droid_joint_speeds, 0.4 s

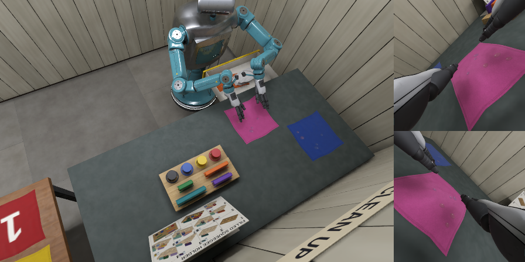R joints 82 23 -52 100 35 -98 52, 634 -108 862, 2 0 -100, 100 2 2, 30, tips 55 104 74, 27 143 97, 5 153 102. L joints 91 23 -66 97 42 -93 62, 632 76 861, 2 0 -100, -100 2 -2, 30, tips 55 -104 74, 27 -144 96, 4 -153 102. Torso joints 142. Base. Camera 1107 -687 2016, -34 24 -91, 48 88 6

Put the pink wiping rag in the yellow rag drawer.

[0.06, -0.05, 0.01, -0.12, 0.02, -0.01, -0.04, 0.70, 0.000, 0.000, 0.000, 0.000, 0.000, 0.000, 0.000, 0.000, 0.000, 0.04, -0.06, 0.02, -0.12, 0.03, -0.02, -0.04, 0.69, 0.000, 0.000, 0.000, 0.000, 0.000, 0.000, 0.000, 0.000, 0.000, 0.000, 0.000, 0.000, 0.000]
